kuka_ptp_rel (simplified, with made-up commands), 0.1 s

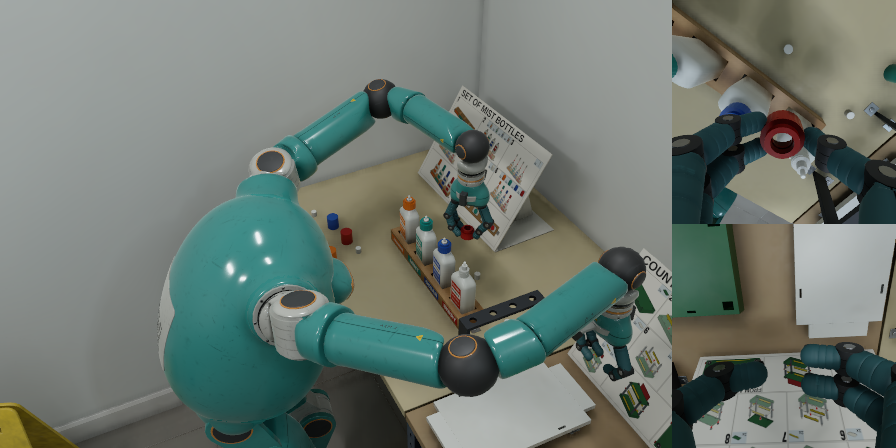R joints 109 71 -73 69 99 -100 -79, 586 -359 1032, 1 -1 -100, -21 98 -1, 22, tips 0 -20 129, 12 19 131, -12 19 130. L joints 115 57 -79 99 -77 89 24, 492 112 988, 0 0 -100, 73 -68 0, 25, tips 0 22 145, 12 -21 146, -12 -19 147. Torso joints 432. Base. Camera 52 -1117 2078, 8 77 -63, 98 -17 -8

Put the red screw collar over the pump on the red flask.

R: PTP_REL {A1 0.00, A2 -0.05, A3 -0.01, A4 -0.04, A5 -0.01, A6 0.00, A7 0.00}
R: GRIP(22.4)
L: PTP_REL {A1 1.15, A2 -2.03, A3 0.08, A4 0.08, A5 0.48, A6 -0.06, A7 6.40}
L: GRIP(9.9)
